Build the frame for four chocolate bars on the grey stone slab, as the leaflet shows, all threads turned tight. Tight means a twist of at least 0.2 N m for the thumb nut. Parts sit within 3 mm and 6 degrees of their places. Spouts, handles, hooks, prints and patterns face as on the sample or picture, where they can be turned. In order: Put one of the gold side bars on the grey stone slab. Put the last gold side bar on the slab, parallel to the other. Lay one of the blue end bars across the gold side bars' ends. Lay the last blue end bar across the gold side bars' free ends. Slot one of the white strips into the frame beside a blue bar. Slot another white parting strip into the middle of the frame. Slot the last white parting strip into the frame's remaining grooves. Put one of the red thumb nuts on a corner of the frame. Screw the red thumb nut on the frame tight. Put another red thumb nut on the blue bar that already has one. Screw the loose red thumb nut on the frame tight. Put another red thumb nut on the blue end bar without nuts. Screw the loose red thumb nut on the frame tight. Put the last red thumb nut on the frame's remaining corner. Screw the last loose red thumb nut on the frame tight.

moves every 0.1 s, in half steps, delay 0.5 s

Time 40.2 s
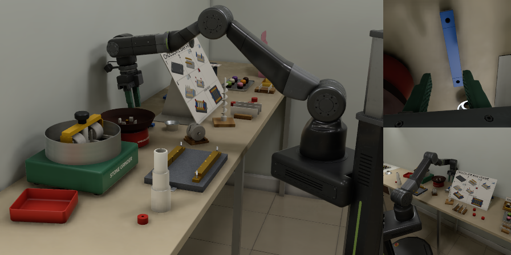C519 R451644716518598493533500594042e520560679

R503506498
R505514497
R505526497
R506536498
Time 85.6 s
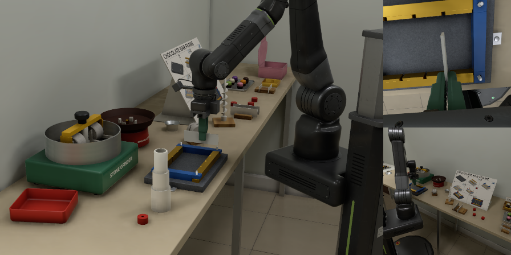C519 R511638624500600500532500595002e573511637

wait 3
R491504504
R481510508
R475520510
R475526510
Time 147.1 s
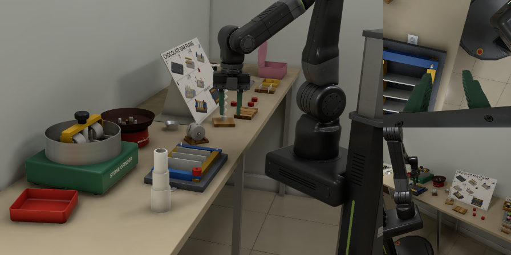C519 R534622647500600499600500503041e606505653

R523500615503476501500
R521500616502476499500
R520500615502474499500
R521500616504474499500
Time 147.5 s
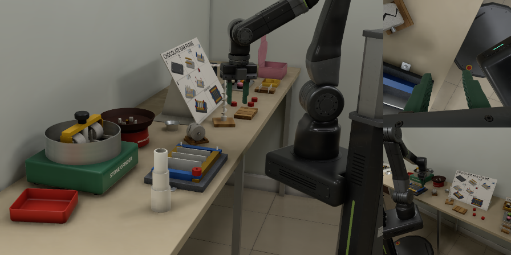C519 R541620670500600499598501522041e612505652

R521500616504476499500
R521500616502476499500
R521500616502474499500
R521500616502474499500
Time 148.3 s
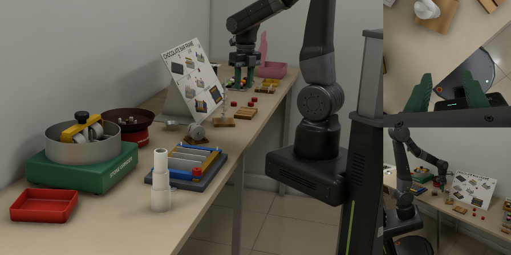C519 R550620719500600499583501556041e595506661

R505526615502474499500
R500534611502472499500
R493542607502472499500
R485552602503474501500
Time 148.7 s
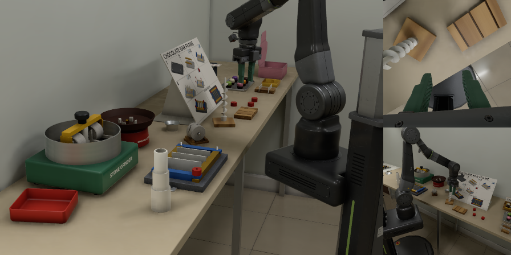C519 R554621743499600499571501571041e587509675

R478560595503474501500
R475564587503474501500
R474562576503478501500
R477554562500482500500
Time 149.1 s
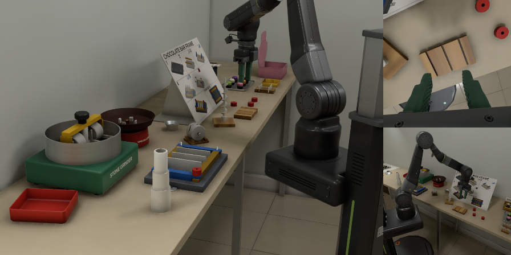C519 R555628767500600499555501584041e579517695

R482538541500486500500
R490522524503492501500
R495508511
hold
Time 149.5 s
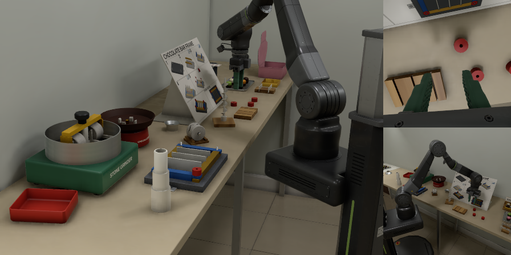C519 R550641786500600500538500592041e571530713

R499500498500500500500
hold
hold
R502504496
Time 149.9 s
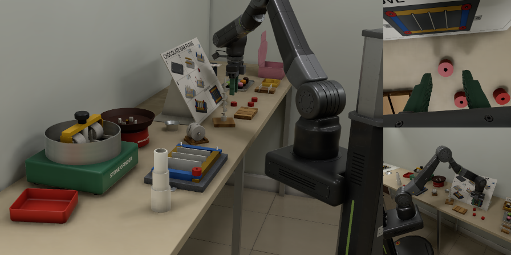C519 R547647793500600500532500595041e569536719

R504514492
R506526491
R504534492
R503538493
R502534496
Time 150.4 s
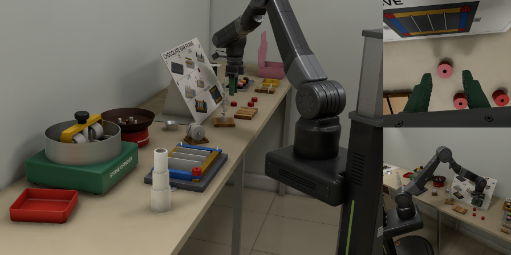C519 R547648793500600500532500595041e568536719

R501528497
R502520499
R501508497
hold
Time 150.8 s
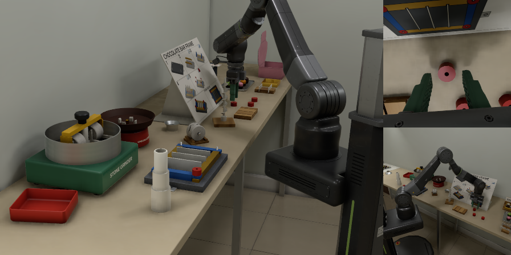C519 R548655792500600500532500595041e567539721

R499498498
R500500500500500500460
hold
hold
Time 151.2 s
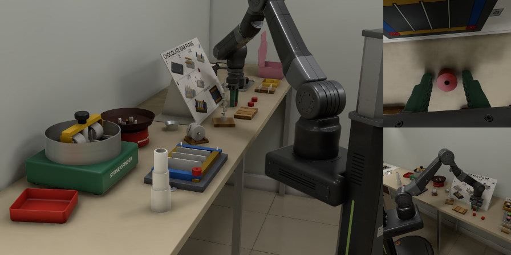C519 R548660791500600500532500595041e566541723

hold
R501498497
hold
hold
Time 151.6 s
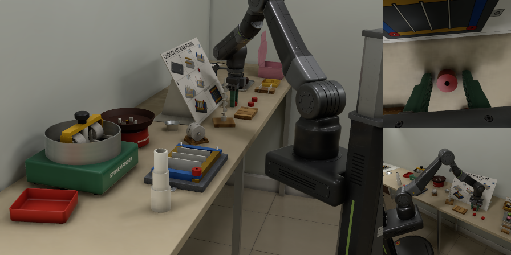C519 R548660792500600500532500595041e566541723

hold
hold
hold
R499498496
R501498494
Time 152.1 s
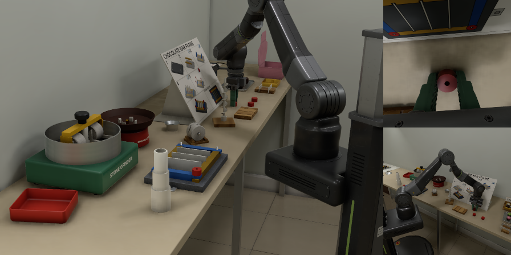C519 R548660791500600500532500595024e566541723

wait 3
R499486498
R499472498
R501448497
R499428496500498500500
R489414481500490500500
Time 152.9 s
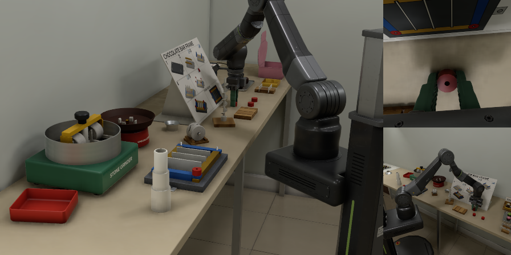C519 R548660791500600500532500595024e566541723

R474414462500482500500
R461428442500472500500
R453448431500466500500
R449458426500462500500
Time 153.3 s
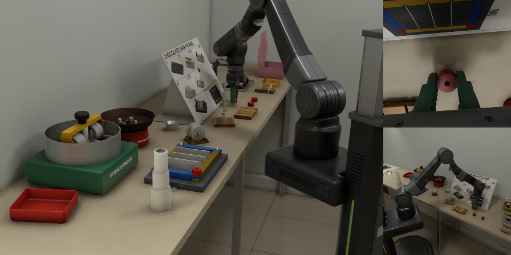C519 R548652791500600500532500595024e569536719

R447460425500462500500
R448460424498462501500
R449460426498462501500
R449460426500462500500
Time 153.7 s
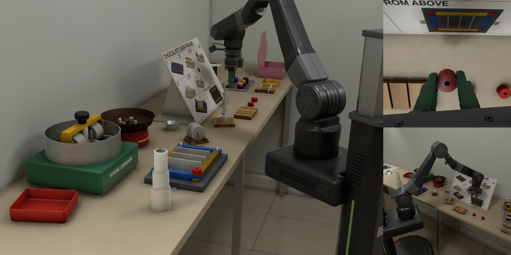C519 R541635782500600500516500599024e569526706

R448462424500464500500
R450464423500464500500
R454468422498462501500
R456472421498462501500
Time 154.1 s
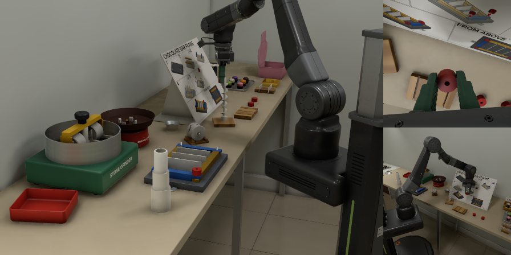C519 R530627766500600500487500599024e568520694

R457474418500462500500
R457478416500462500500
R460482413498464501500
R463486414498464501500
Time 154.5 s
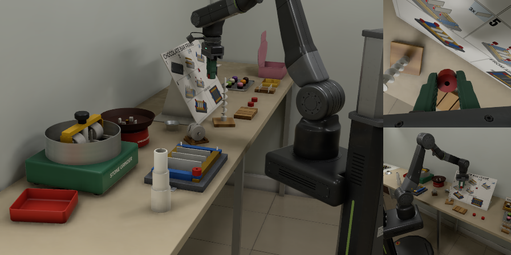C519 R519619749500600501460499592024e569516683

R465488413500462500500
R465492410500462500500
R467496409498462501500
R469496408498462501500
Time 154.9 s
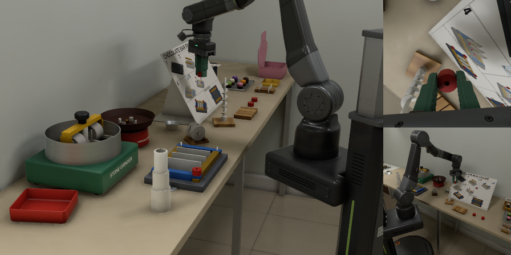C519 R509614731500600501435500576024e569513673

R469498408500464500500
R469500408500464500500
R469500408498462501500
R471500408498462501500
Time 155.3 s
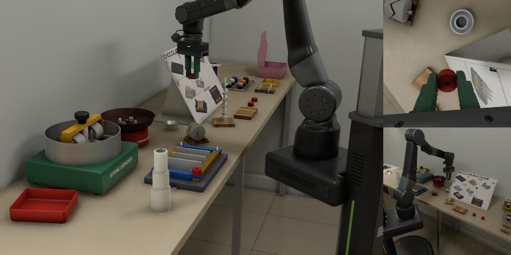C519 R501612712500600501416500555024e570512666

R471500408498462501500
R473504407498462501500
R476508408500462500500
R479510408500464500500
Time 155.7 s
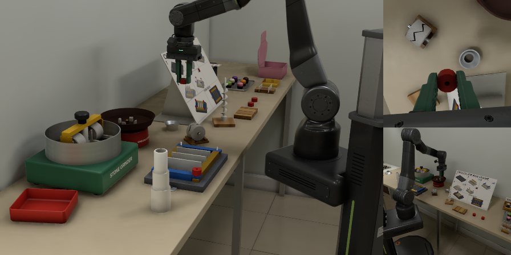C519 R493612692500600501404500530024e569511659

R481512409498464501500
R484516409498462501500
R487520410498462501500
R487522410500462500500
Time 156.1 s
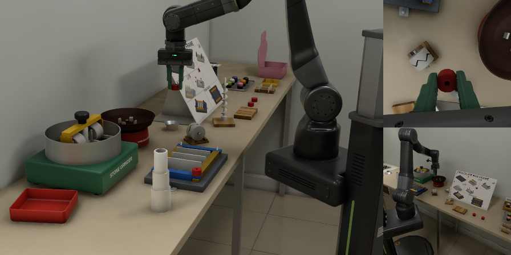C519 R487613672500600500400500501024e567512653

R489524409500462500500
R493528408498464501500
R496530409498464501500
R496530409499462498500
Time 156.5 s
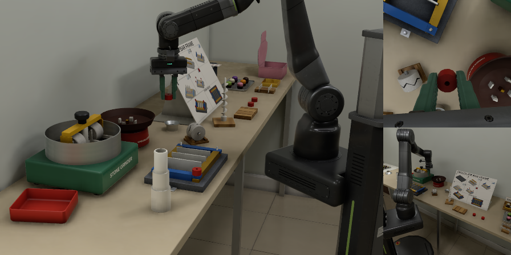C519 R483616651500600501404500473024e564513646

R494530410499462498500
R494532410498462501500
R497532410498464501500
R497526417498466501500
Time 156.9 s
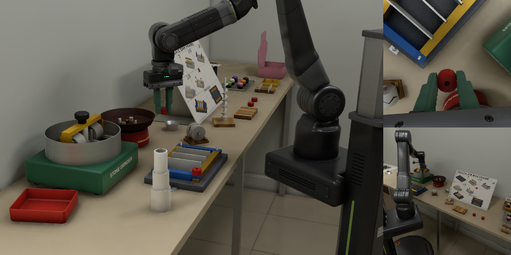C519 R480622631500600500415500447024e559516637

R496524430498470501500
R498516451498480501500
R499510470500488500500
R501504487500494500500
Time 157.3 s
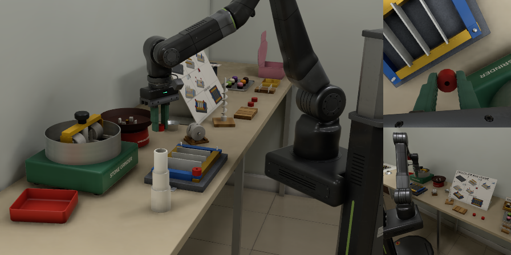C519 R479629611500600501434500425024e554521628

R501500497
hold
hold
hold
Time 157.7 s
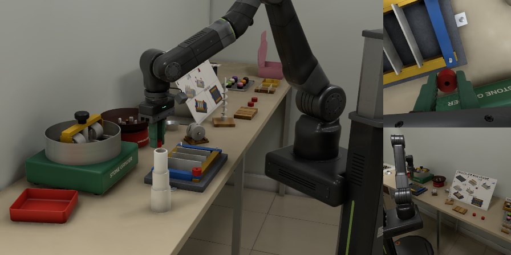C519 R478634597500600500449500414024e551524621

hold
hold
R501498504
hold
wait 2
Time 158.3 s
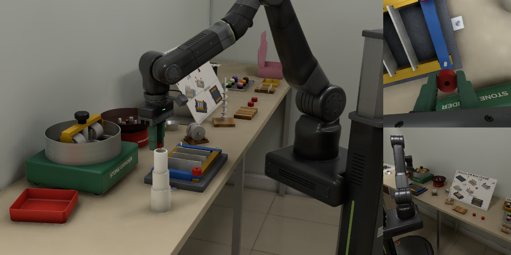C519 R478635596500600500451500413024e551525621

R503506501
R504514502
R502526503
R502534503
R502534503
R502528503
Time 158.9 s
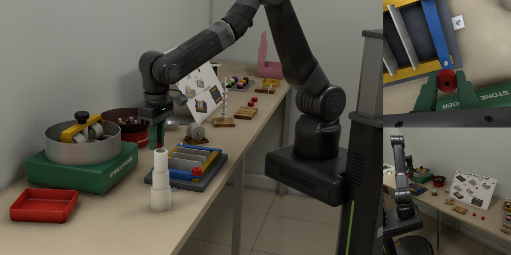C519 R478635597500600500451500413024e551525621

R501526502
R501524502500492500500
R501518502500454500500
R501510502498412501500
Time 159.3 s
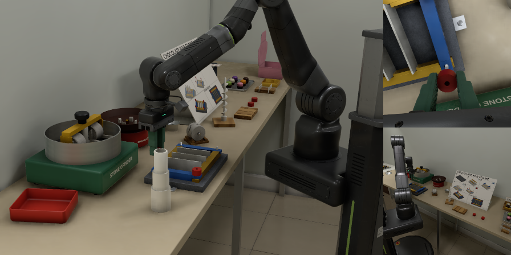C519 R478641597500600500451500413024e549527620

R503506501498394501500
R503506501500398500500
R501508502500436500500
R501508502500476500500
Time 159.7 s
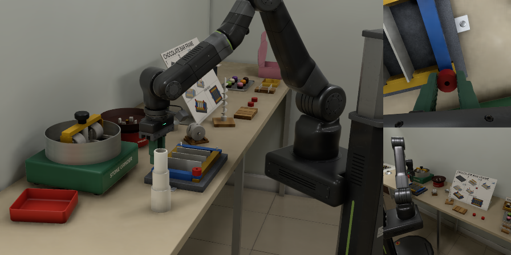C519 R478647597500600500457500410024e546529618

hold
R503502501
hold
hold
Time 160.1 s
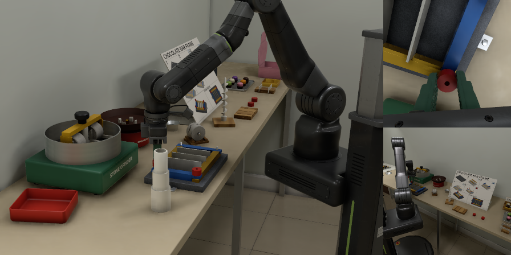C519 R478648597500600500527500404024e546529618

R503502501500548500500
R503502501500594500500
R503502501500612500500
R503502501500614500500
R503502501500614500500
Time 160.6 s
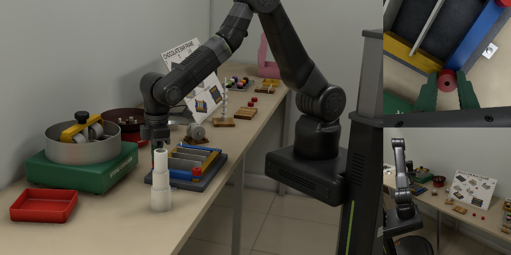C519 R478649597500600500532500405024e545530618

R503502501500612500500
R503502501500614500500
R503502501500614500500
R503500501500614500500
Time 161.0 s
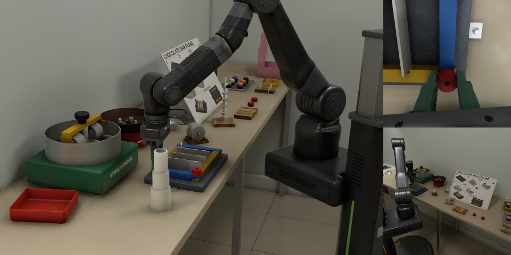C519 R478649597500600500458500409024e545530618

R503500501500614500500
R503500501500614500500
R503500501500614500500
R503500501500614500500
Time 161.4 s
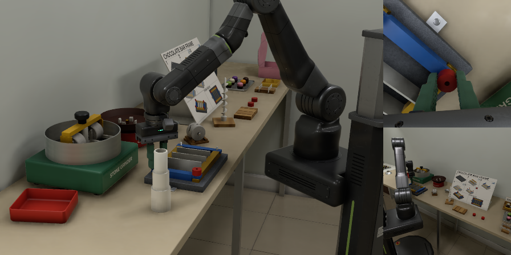C519 R478649597500600500405500470024e545530618

R503500501500614500500
R503500501500614500500
R503500501500614500500
R503500501500612500500
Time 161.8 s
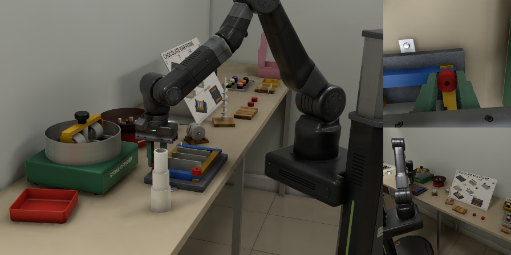C519 R478649597500600500414500551024e545530618

R503500501500612500500
R503500501500614500500
R503500501500614500500
R503500501500614500500
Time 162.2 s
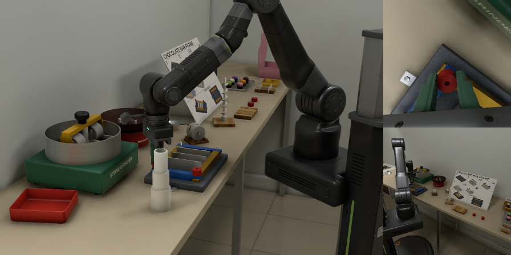C519 R478649597500600500481500598024e545530618

R503500501500614500500
R503500501500614500500
R503500501500614500500
R503500501500612500500
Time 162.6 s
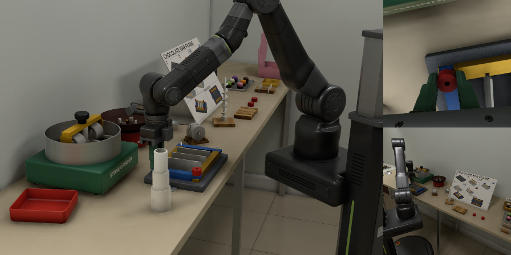C519 R478649597500600500559500580024e545530618

R503500501500612500500
R503500501500612500500
R503500501500604500510
R503500501500566500500
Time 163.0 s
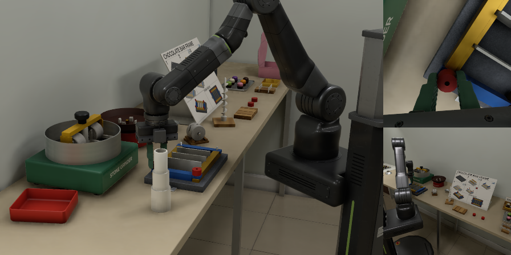C519 R478649597500600500600500509024e545530618

hold
hold
R501498502500492500500
R501498502500454500500
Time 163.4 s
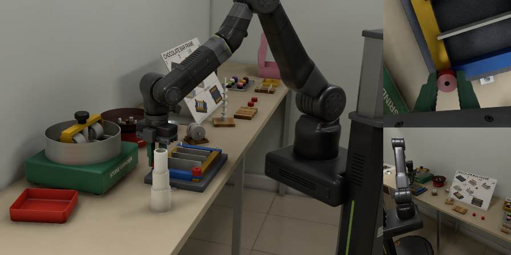C519 R478649597500600500575500433024e545530618

R500498500500412500500
R500498500498392501500
R501500502498388501500
R502500503500388500500
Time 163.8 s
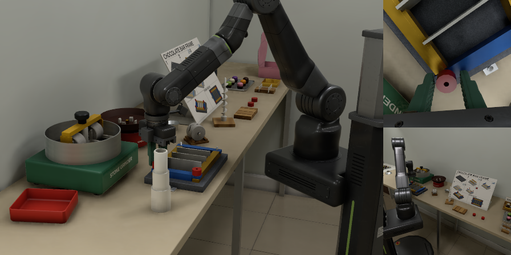C519 R478649597500600500569500427034e545530618

R501498502500388500500
R500498500500388500500
R501498502500388500500
R503500501500388500500
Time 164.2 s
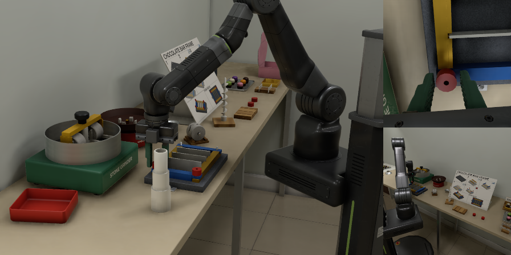C519 R478649597500600500600500492034e545530618

R501500502500388500500
R501498502500388500500
R501498502500388500500
R501498502498388501500
